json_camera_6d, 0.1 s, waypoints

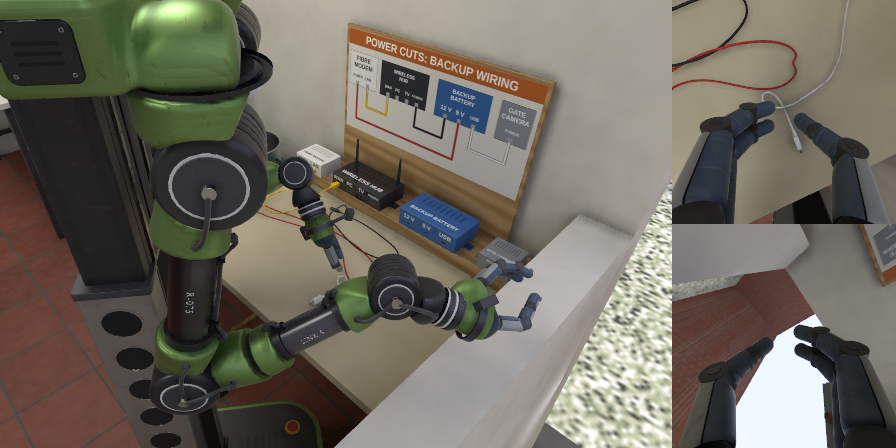R 303 102 767, 87 -22 44, -37 -89 28, 22, tips 0 -20 146, 12 19 147, -12 19 147. L 1 88 1148, 32 69 65, 21 62 -76, 20, tips 0 20 145, 12 -18 147, -12 -18 147. Base. Camera 865, 2 -80 -61
{"right": {"position": [0.303, 0.102, 0.767], "rotation": [-0.329, 0.408, 0.852, -0.370, -0.885, 0.281], "gripper": 0.022, "thumb": [0.000, -0.020, 0.146], "index": [0.012, 0.019, 0.147], "middle": [-0.012, 0.019, 0.147]}, "left": {"position": [0.001, 0.088, 1.148], "rotation": [0.922, -0.384, -0.053, 0.213, 0.616, -0.758], "gripper": 0.020, "thumb": [0.000, 0.020, 0.145], "index": [0.012, -0.018, 0.147], "middle": [-0.012, -0.018, 0.147]}, "base": [0.000, 0.000, 0.000]}

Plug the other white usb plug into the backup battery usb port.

{"right": {"position": [0.304, 0.102, 0.768], "rotation": [-0.330, 0.406, 0.852, -0.371, -0.886, 0.279], "gripper": 0.022, "thumb": [0.000, -0.021, 0.146], "index": [0.012, 0.018, 0.146], "middle": [-0.012, 0.019, 0.147]}, "left": {"position": [-0.025, 0.113, 1.143], "rotation": [0.871, -0.348, 0.347, 0.486, 0.506, -0.712], "gripper": 0.020, "thumb": [0.000, 0.020, 0.145], "index": [0.012, -0.017, 0.146], "middle": [-0.012, -0.018, 0.147]}, "base": [0.000, 0.000, 0.001]}
